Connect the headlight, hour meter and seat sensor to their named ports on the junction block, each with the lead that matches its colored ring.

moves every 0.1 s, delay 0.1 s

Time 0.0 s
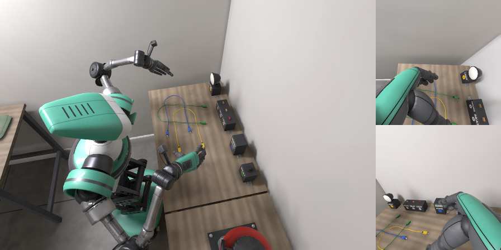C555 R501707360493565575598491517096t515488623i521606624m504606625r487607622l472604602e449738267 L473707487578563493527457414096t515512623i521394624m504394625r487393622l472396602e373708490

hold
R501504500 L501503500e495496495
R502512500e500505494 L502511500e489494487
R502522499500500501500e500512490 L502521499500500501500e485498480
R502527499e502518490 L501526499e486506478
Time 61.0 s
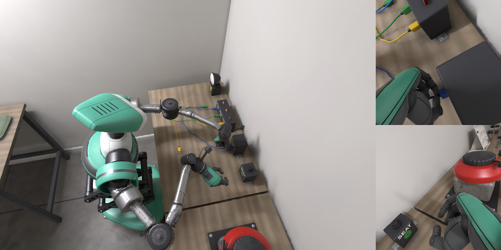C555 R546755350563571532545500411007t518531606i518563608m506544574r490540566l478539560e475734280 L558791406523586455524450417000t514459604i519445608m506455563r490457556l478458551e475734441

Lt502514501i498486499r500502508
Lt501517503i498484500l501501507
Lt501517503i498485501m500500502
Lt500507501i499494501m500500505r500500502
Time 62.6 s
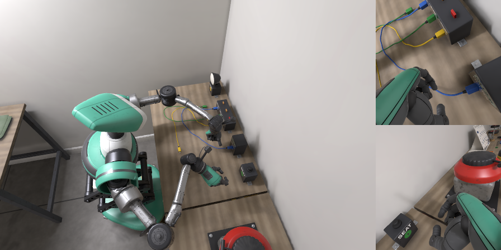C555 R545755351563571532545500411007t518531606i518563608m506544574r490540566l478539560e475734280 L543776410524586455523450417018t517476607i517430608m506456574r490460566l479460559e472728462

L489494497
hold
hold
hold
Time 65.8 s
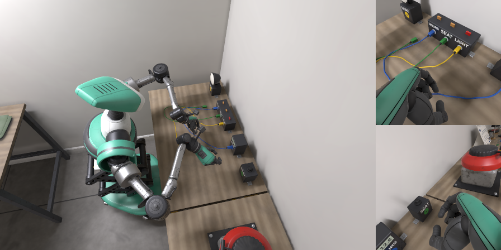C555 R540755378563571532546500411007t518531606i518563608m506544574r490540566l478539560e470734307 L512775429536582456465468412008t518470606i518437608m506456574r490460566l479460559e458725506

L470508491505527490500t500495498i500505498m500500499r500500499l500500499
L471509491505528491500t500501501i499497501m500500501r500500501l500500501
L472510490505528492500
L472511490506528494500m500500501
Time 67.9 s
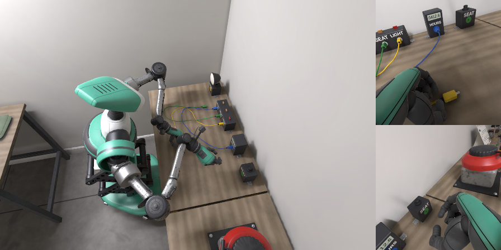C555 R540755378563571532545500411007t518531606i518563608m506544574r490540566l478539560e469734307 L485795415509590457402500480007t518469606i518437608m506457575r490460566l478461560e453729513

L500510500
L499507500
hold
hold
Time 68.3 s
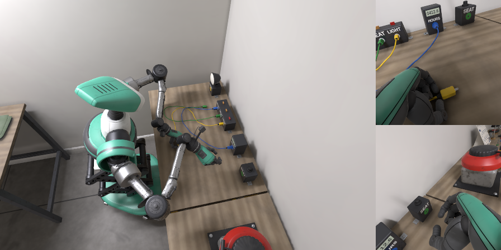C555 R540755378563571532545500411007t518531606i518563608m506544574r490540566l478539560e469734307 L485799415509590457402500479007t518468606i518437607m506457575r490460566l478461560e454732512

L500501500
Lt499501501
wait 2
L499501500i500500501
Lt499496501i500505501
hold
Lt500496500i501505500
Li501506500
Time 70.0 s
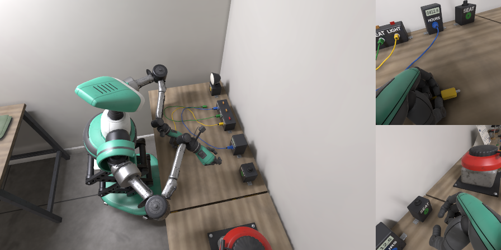C555 R540755378563571532545500411007t518531606i518563608m506544574r490540566l478539560e469734307 L485799415509590457402500479000t518463605i521447607m506457572r490460564l479461557e454732512

L502473508499496500500t500495498i501506497m500500497
L505469522499489500500i501506497m500500497r500500497l500500498
L510473537499483500500m500500497r500500497l500500498e481484520
L514481548500480500500t500493497i501507496m500500497l500500498e476488524
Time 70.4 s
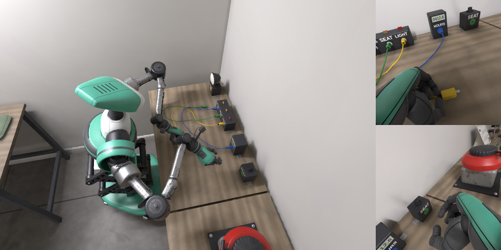C555 R540755378563571532545500411007t518531606i518563608m506544574r490540566l478539560e469734307 L486791418512590457404500473000t518464606i519447608m506457568r490460561l479461555e451728515

L515489554500479500500t501492496i502508495m500500497r500499497l500499498e472494526
L516492556500479500500t501493497i502507496m500500497e470497526
L516493556500479500500t501494498i501506497m500499498l500499499
L516494556500479500500t501493497i499507496m500499498r500499499l500499499
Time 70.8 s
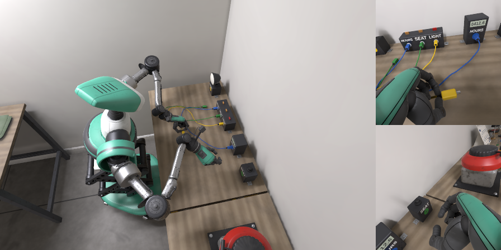C555 R540755378563571532546500411007t518531606i518563608m506544574r490540566l478539560e469734307 L492785439523589461415500448000t518463606i521447608m506456565r490459557l479460552e441724525

L516495555500479500500t501491496i500509495m500499499
L516497555500479499500t501494497i501507496m500499499r499499499l500499499
L517498555500479499500t501493497r499499499
L516499556500479500500t501494497r499498499e482500508
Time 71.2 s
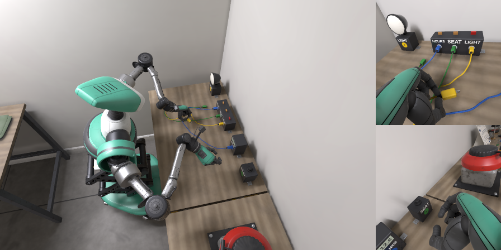C555 R540755378563571532545500411007t518531606i518563608m506544574r490540566l478539560e469734307 L499783461534589469433499426000t517463606i519447608m506455563r490459556l478459551e429725533

L517499556500479500500
L517500555500479500500
L517502555500479499500t501493497
L517503555500479499500
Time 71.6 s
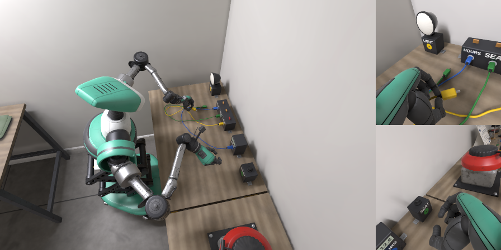C555 R540755378563571532545500411007t518531606i518563608m506544574r490540566l478539560e470734307 L506783484541589480457499410000t517464606i519447608m506455562r490457556l478458551e423726536

L517504555500479499500t501494497
L517505554500479500500t501493497e503500499
L516507554501479500500t501494497e507499497
L517508554501479500500t501493497
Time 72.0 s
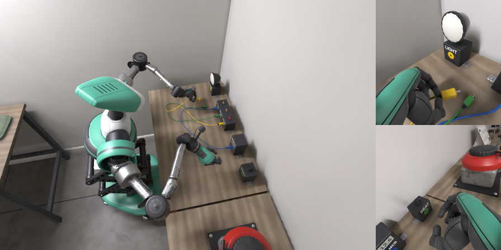C555 R540755378563571532545500411007t518531606i518563608m506544574r490540566l478539560e470734307 L513785506546589492485499401000t517464606i519447608m506455562r490457556l478458551e421727536

L516509550500480499500t501491496i501508495
L515509543500482499500t502490495i502510494
L515508532501486499500t502489494i503511493
L515509518501491500500t502488493i503512492
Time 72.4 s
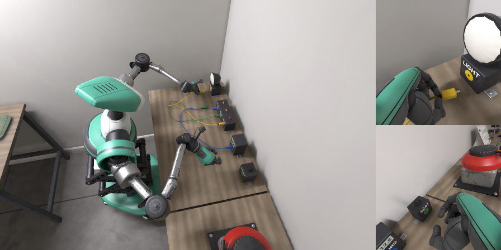C555 R540755378563571532545500411007t518531606i518563608m506544574r490540566l478539560e469734307 L520788527547588505512499401000t517463606i519447608m506455562r490457556l478458551e425728535

L512508507500495500500t502486493i503513492
L506504502t502488494i503512493
Lt501492496i501508495
Lt501494497i501506496
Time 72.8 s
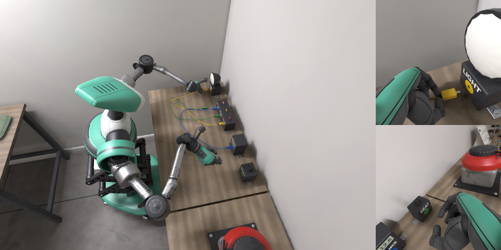C555 R540755378563571532545500411007t518531606i518563608m506544574r490540566l478539560e470734307 L525791532546588509521499402000t517463606i519447608m506455562r490457556l478458551e431729532

hold
hold
hold
hold
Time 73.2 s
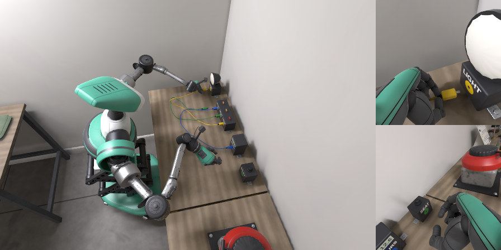C555 R540755378563571532545500411007t518531606i518563608m506544574r490540566l478539560e469734307 L524791532546588509521499402000t517463606i519447608m506455562r490457556l478458551e431729532

hold
hold
hold
hold
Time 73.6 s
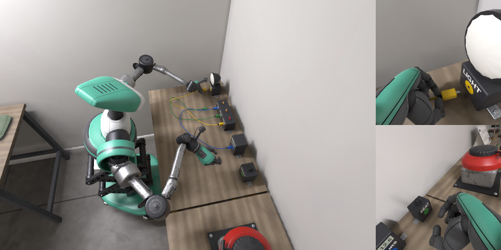C555 R540755378563571532545500411007t518531606i518563608m506544574r490540566l478539560e469734307 L524791532546588509521499402000t517463606i519447608m506455562r490457556l478458551e431729532

L502500500500496501500
L505500499500493501500
L508500499500492501500
L509500500500493501500
L509500501
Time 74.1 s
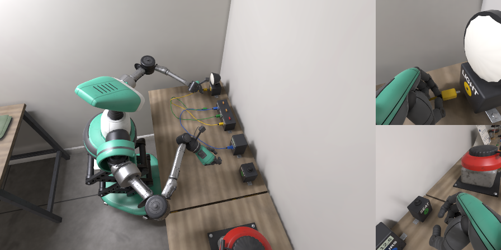C555 R540755378563571532545500411007t518531606i518563608m506544574r490540566l478539560e469734307 L526791532544589512528500404000t517463606i519447608m506455562r490457556l478458551e434729530

L508499501
L506499501
L506499501
L505500501500502500500
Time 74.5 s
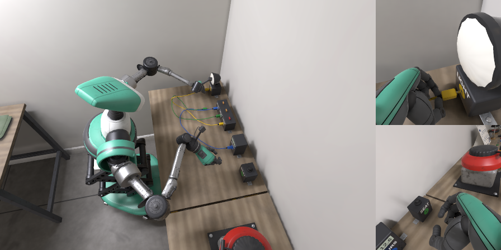C555 R540755378563571532545500411007t518531606i518563608m506544574r490540566l478539560e470734307 L529791532543589514531500405000t517463606i519447608m506455562r490457556l478458551e438730528

L505499501500505500500
L505499501t501493497i501508496
L505499501t502491496i502509495
L505499500t502490495i502510494
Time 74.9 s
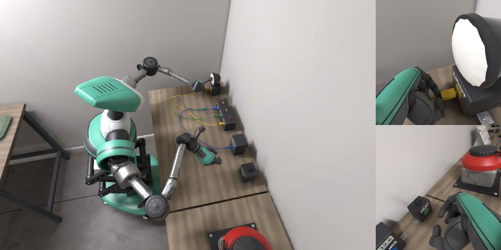C555 R540755378563571532546500411007t518531606i518563608m506544574r490540566l478539560e470734307 L531791533543589512527500404000t517463606i519447608m506455562r490457556l478458551e438730528

Lt502489494i502512493
Lt503488494i503513493
Lt502486493i502514492
hold
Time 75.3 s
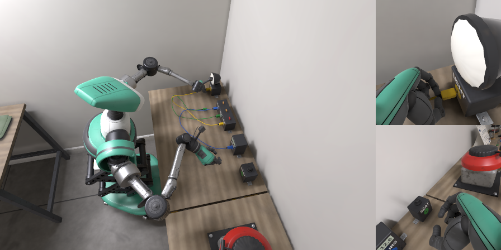C555 R540755378563571532546500411007t518531606i518563608m506544574r490540566l478539560e470734307 L531791533543589512527500404000t517463605i520447608m506455562r490457556l478458551e438730527

L504500499t504480488i505519486m500500501
L506499500t505476483i506523481
L508499500
L509499500
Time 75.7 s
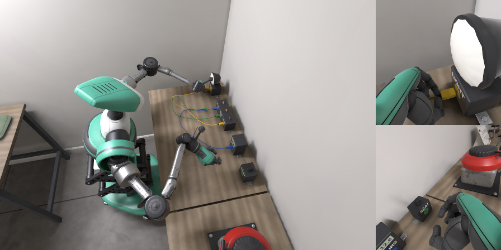C555 R539755378563571532545500411007t518531606i518563608m506544574r490540566l478539560e469734307 L531791533543589512527500404000t517462605i519447608m506455563r490457556l478458551e439730527

L510499500
L511498500m500500499
L509499500
hold
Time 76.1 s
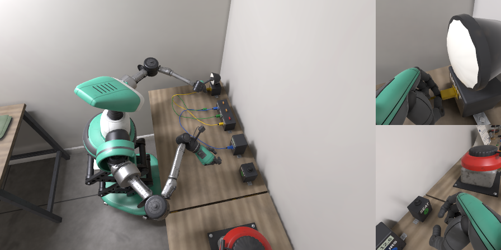C555 R539755378563571532545500411007t518531606i518563608m506544574r490540566l478539560e469734307 L533792533543589512528500404000t516461605i519447607m506455563r490457556l478458551e440730526

hold
hold
hold
L505498500
L502499501
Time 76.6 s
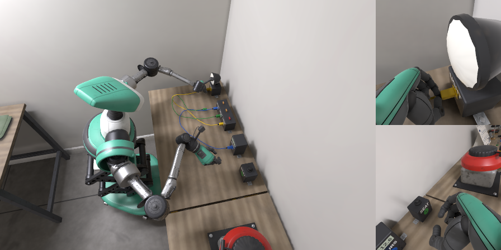C555 R539755378563571532545500411007t518531606i518563608m506544574r490540566l478539560e469734307 L533792533543589512528500404000t516461605i519447607m507455562r490457556l478458551e440730526

L500499500
L498499499
hold
hold
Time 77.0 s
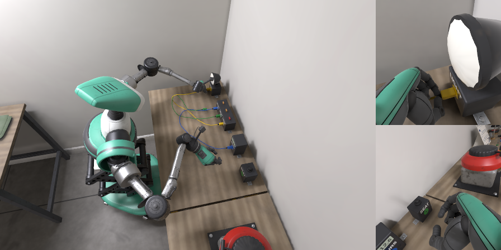C555 R540755378563571532545500411007t518531606i518563608m506544574r490540566l478539560e469734307 L532792533544589512527500404000t517461605i519447607m507455562r490457556l478458551e439730527

hold
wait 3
Lt503484491i503515489m500500502r500501502l500501501
Lt501500498i500497497m500501507r500502506l501502505
Lt500513501i498484500m500501507r500501506l500501506
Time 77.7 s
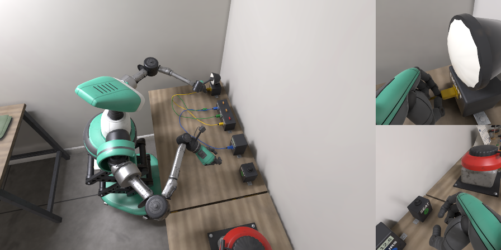C555 R540755378563571532545500411007t518531606i518563608m506544574r490540566l478539560e469734307 L532792533544589512527500404000t517462605i519447608m507455563r490458557l478459551e439730527

L499499500t500514501i497482500m500502508r500502508l501502507
Lt500516503i498484501m500500506
Lt500507501i499495501
Lt500502500
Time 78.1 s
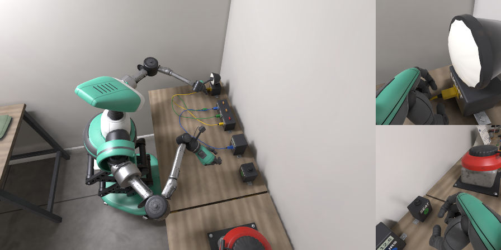C555 R540755378563571532545500411007t518531606i518563608m506544574r490540566l478539560e469734307 L532791533544589512527500404019t517477607i517428607m507457573r490460565l479461559e439730527

Lt500499499
Li500501500
L498497500t500499500
L495487499
L490476496500501500500
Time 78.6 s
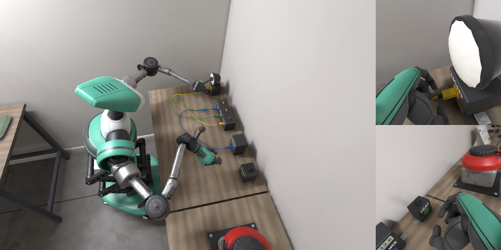C555 R540755378563571532545500411007t518531606i518563608m506544574r490540566l478539560e469734307 L532791533544589512527500404019t517477606i517430608m507456574r490460566l479461559e439730527

L481468486500503499500
L475467474501504497500e481486511
L479477456501506497500e490487505
L487491443501507499500t500498500i500503500
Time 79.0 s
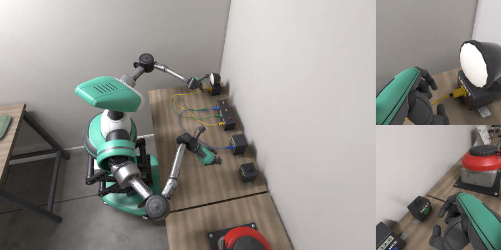C555 R540755378563571532545500411007t518531606i518563608m506544574r490540566l478539560e470734307 L524779526547588511523500403019t517476607i517430608m507456574r490460566l479461559e432726531

L493504435500508501500t500496500i501505500
L496511436500507501500t500496500i501505500
L496516444500507502500t500496500i500505500
L496518455500506503500i500503500
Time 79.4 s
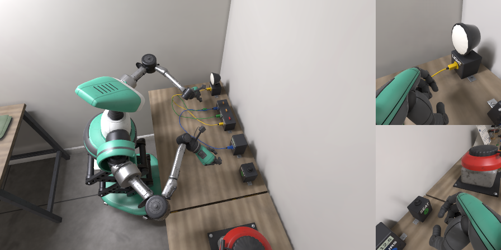C555 R540755378563571532545500411007t518531606i518563608m506544574r490540566l478539560e470734307 L521780501547588507513501401013t517473607i518434608m507456574r490460566l479461559e437724528

L497520472499504503500
L499520486499503503500t500498500
L500513496t500497498i501506497r500500499
L500505499t501500500i500501500r500500501
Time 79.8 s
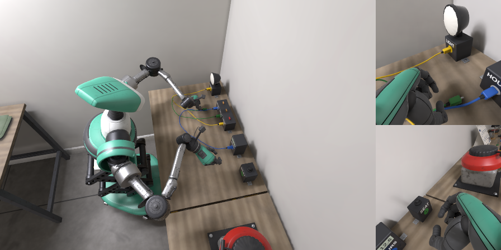C555 R540755378563571532545500411007t518531606i518563608m506544574r490540566l478539560e470734307 L520788491544590504508501400009t517470607i518437608m507456574r490460566l479461559e444727523

Lt501497499i501504499r500499500
Lt500500501i499497501r500500501
hold
L504501502t499504501i499494501
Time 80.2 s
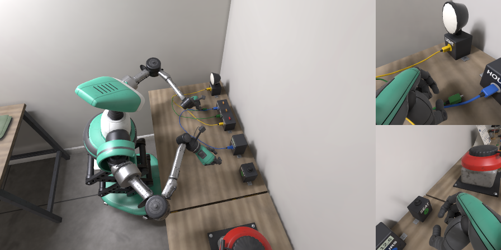C555 R540755378563571532545500411007t518531606i518563608m506544574r490540566l478539560e470734307 L520789491544590504507500400006t518468606i518439607m507456574r490460566l479461559e444727523

L511505504500499500500t500504500
L516509506
L518512506
L515511505
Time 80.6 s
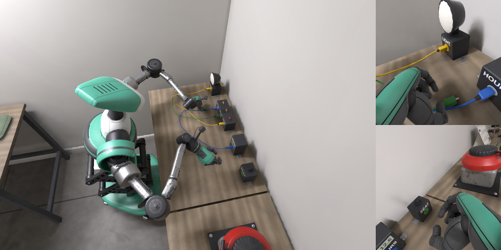C555 R540755378563571532545500411007t518531606i518563608m506544574r490540566l478539560e470734307 L525791493544590504508500400012t518472606i517434608m507456574r490460566l479461559e446728521

L510511502
L505508499500500500500
L502507497
L500506495
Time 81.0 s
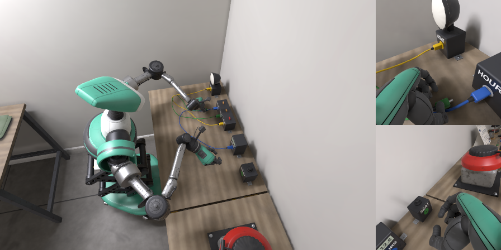C555 R540755378563571532545500411007t518531606i518563608m506544574r490540566l478539560e470734307 L529795493543590504508500400012t518472606i517434608m507456574r490460566l479461559e448730519

L498508494
L495509495
L492510496t498503503
L490510498t496505504
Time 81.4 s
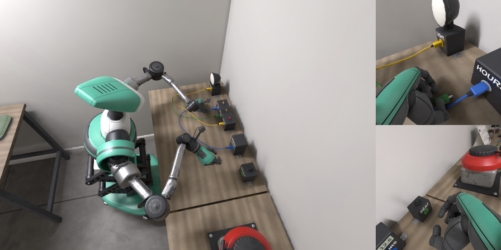C555 R540755378563571532545500411007t518531606i518563608m506544574r490540566l478539560e470734307 L528796491544590504508500400009t521469604i517434608m507456574r490460566l479461559e449731518

L489509499t494505504
L490510500t493506505
L493512501t492506505
L498505501t497503502
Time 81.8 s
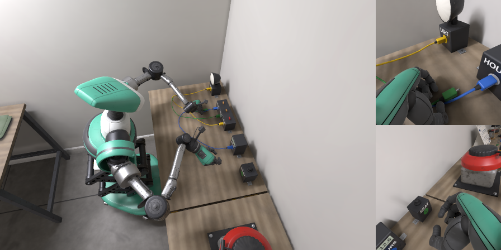C555 R540755378563571532545500411007t518531606i518563608m506544574r490540566l478539560e470734307 L524799490544590504508500400013t517472607i517434608m507456574r490460566l479461559e448732519

hold
Lt497502501
hold
hold
L499497500
